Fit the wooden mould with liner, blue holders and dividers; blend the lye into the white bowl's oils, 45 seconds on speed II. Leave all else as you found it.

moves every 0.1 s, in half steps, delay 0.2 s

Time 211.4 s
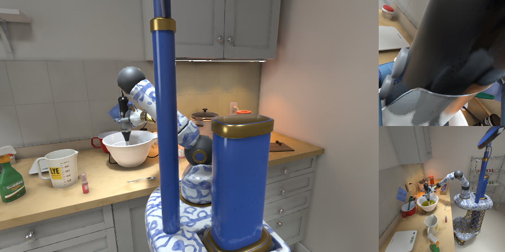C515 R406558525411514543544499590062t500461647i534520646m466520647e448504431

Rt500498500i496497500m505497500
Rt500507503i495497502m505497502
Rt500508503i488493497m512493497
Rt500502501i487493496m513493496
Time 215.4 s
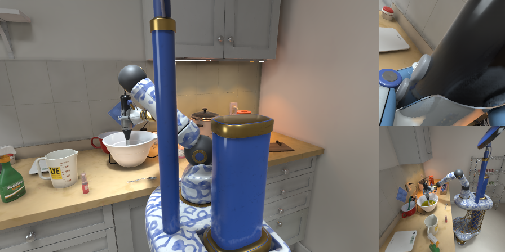C515 R406556525411514543544500590000t500489640i504502633m492504634e449503430

hold
hold
hold
hold
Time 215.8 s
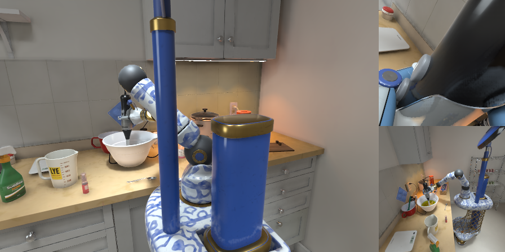C515 R406556525411514543544500590000t500489640i504502633m492504634e449503430

hold
hold
hold
hold
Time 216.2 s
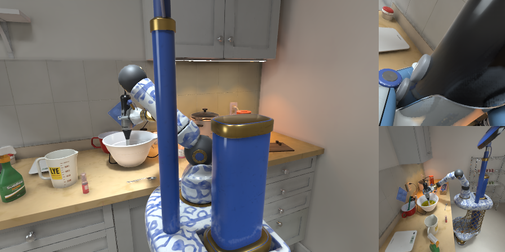C515 R406556525411514543544500590000t500489640i504502633m492504634e449503430

hold
hold
hold
hold
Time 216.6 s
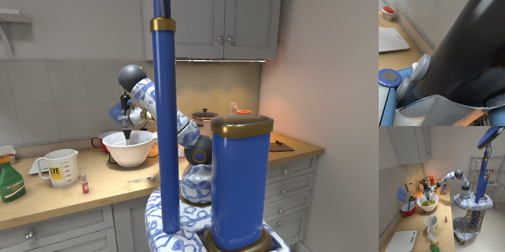C515 R406556525411514543544500590000t500489640i504502633m492504634e449503430

hold
hold
hold
hold
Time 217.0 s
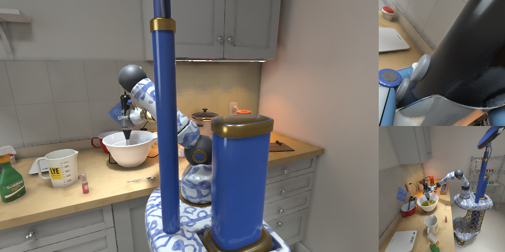C515 R406556525411514543544500590000t500489640i504502633m492504634e449503430

hold
hold
hold
hold
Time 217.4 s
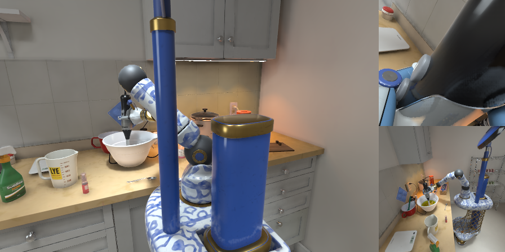C515 R406556525411514543544500590000t500489640i504502633m492504634e449503430

hold
hold
hold
hold
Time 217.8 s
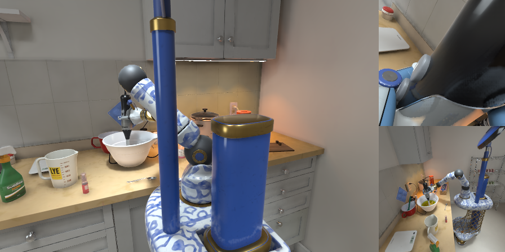C515 R406556525411514543544500590000t500489640i504502633m492504634e449503430

hold
hold
hold
Rt500513493i493494493
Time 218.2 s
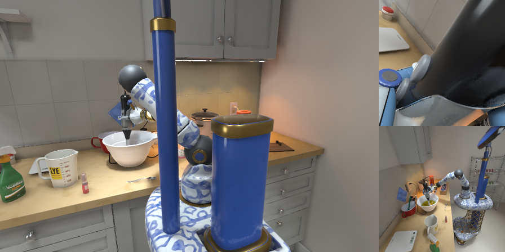C515 R406556525411514543544500590000t500489640i504502633m492504634e449503430

hold
Rt500513492i492493492
hold
Rt500514492
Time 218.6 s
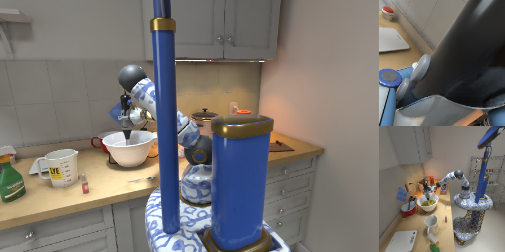C515 R406556525411514543544500590000t500489640i504502633m492504634e449503430

hold
hold
hold
hold
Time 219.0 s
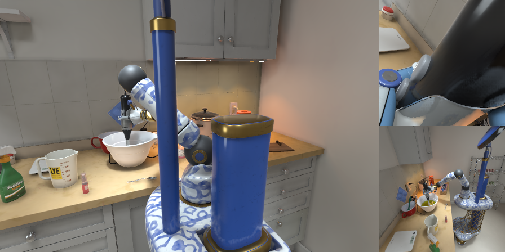C515 R406556525411514543544500590000t500490640i504502633m492504634e449503430

Rt500516494i490495493m510496497
Rt500517493i490494491m510495495
Rt500516493
hold
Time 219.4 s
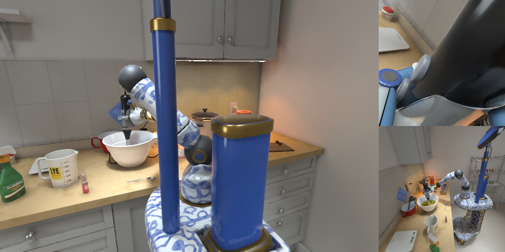C515 R406556525411514543544500590000t500491640i504503634m492505635e449503430

hold
hold
hold
hold
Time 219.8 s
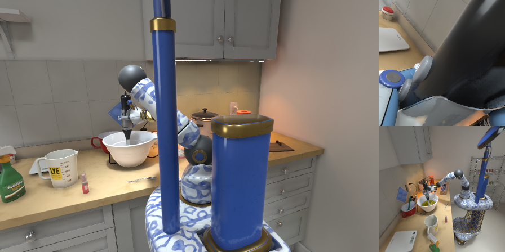C515 R406556525411514543544500590000t500492641i504504634m492507635e449503430

hold
hold
hold
hold
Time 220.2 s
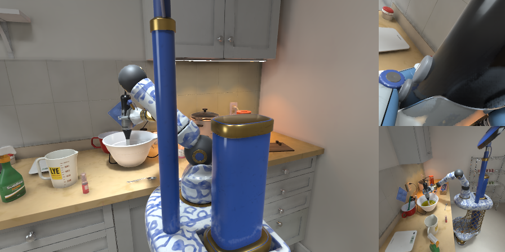C515 R406556525411514543544500590000t500492641i504504634m492507635e449503430

hold
hold
hold
hold
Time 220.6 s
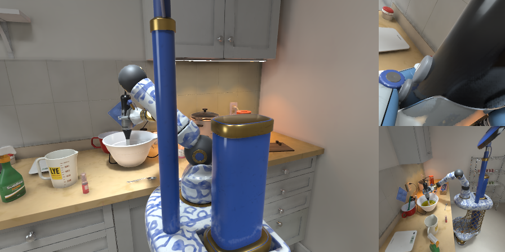C515 R406556525411514543544500590000t500492641i504504634m492507635e449503430

hold
hold
R500502500
R500506500
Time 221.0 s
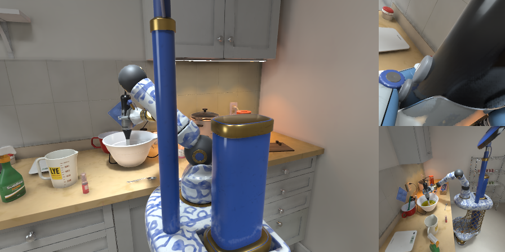C515 R406556525411514543544500590000t500492641i504504634m492507635e449503430

R500506500
R502506498
hold
hold
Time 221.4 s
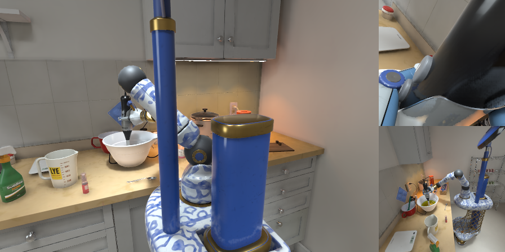C515 R406557525411514543544500590000t500492641i504504634m492507635e449504431

hold
hold
hold
Rt500511494i493494494m507494497
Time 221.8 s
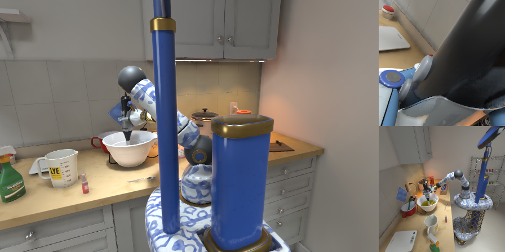C515 R406558525411514543544500590000t500492641i504504634m492507635e449503431

Rt500491499i508505502m494504499
Rt500489501m493503499
Rt500490501i514506508m488503504
R500502500500500500500t500490500i514506507m485505506
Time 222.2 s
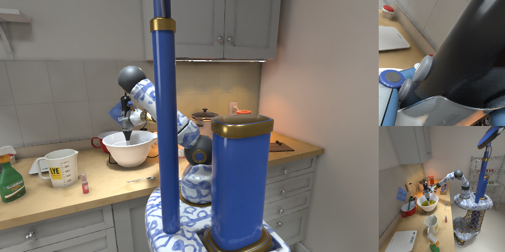C515 R406558525411514543544500590005t500488640i506505634m491508635e449503431

Rt500490499i514507506m486507506
Rt500490499i512507503m487508504
Rt500490499i511507502m490507502
Rt500490498i509506501
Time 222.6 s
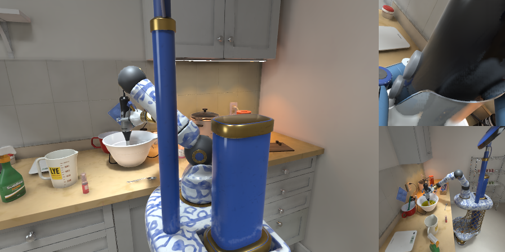C515 R406558525411514543544500590036t500475640i522513642m475514641e449504431

Rt500484504
Rt500488505
Rt500500504
Rt500504503i501500501m500500502
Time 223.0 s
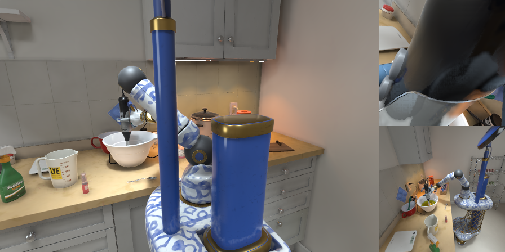C515 R406558525411514543544500590060t500460642i531519643m467519642e449504431

Rt500505502i501500502m500500503
Rt500502502i500499503
Rt500504501
R500500502500502500500t500505501
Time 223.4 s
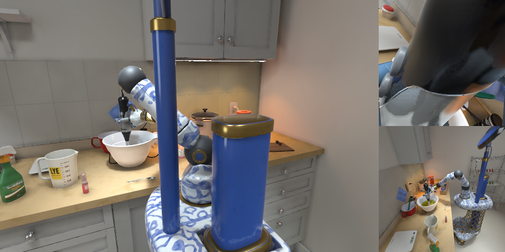C515 R406558525411514543544500590061t500461646i533520644m467520644e449504431

R498500508500506500500e494506492
R499498512500510500500t500502500e492506488
R499498514502514502500t500498500
R497498512502514502500t500493500
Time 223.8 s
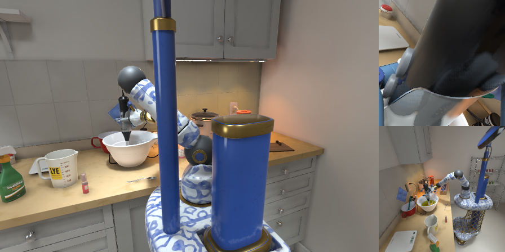C515 R406558526412514546546500589057t500466647i532519646m467520645e448504430

R498498510500512500500t500494499
R498498510500510500500
hold
Rt500501499
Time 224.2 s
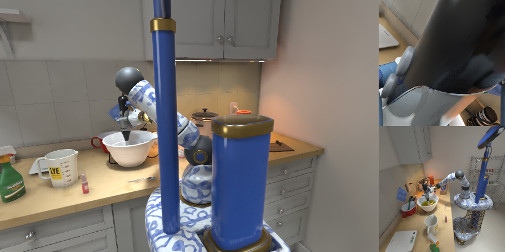C515 R406558529417513554554500584061t500460647i532519646m467520645e447504427

Rt500503500
Rt500506500
Rt500506501
Rt500505502
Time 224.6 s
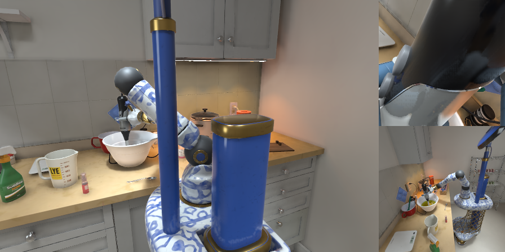C515 R406557529418513555556500583060t500461646i532519646m467520645e447504427

Rt500501502
Rt500496502
Rt500496500
Rt500496498
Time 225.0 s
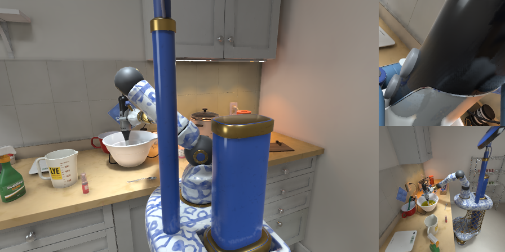C515 R406557529418513555556500583057t500466648i532519646m467520645e447504427

Rt500498497
Rt500499497
R500498502t500501499
R497498505t500502500
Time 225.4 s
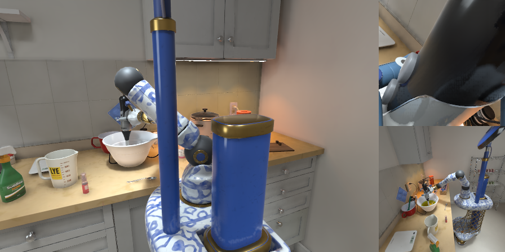C515 R406557529418513555556500583060t500462646i532519646m467520645e447504427

R496498509t500502502
R495500511t500502503
R496500509
R496498509t500500501
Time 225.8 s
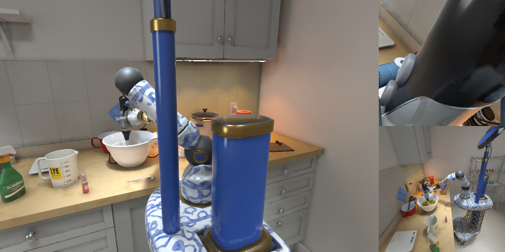C515 R405557531418513555556500583059t500463646i532519646m467520645e447505428

R496498507t500499499m500500501
hold
hold
R500500500
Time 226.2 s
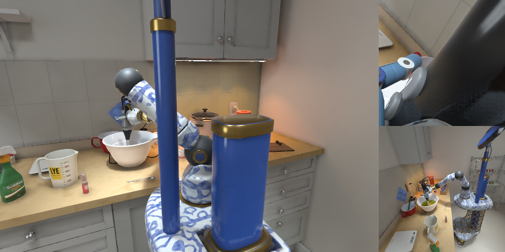C515 R404557532418513555556500583059t500464647i532519646m467520645e447505429

hold
hold
Rm500499501
hold
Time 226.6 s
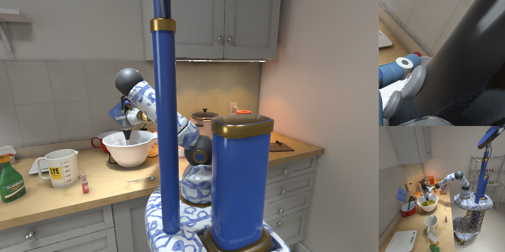C515 R404557532418513555556500583059t500463647i532519646m467520646e447505429

hold
hold
hold
hold
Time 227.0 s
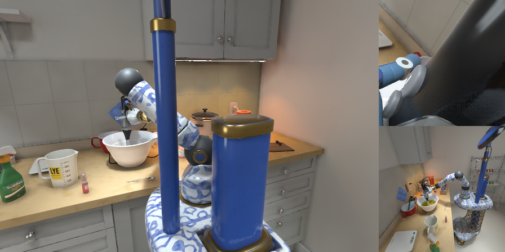C515 R404557532418513555556500583059t500463647i532519646m467519647e447505429

hold
Rt500514500i492495501m509495500
Rt500512501i494496502m508496501
Rt500520495i485491495m515492495
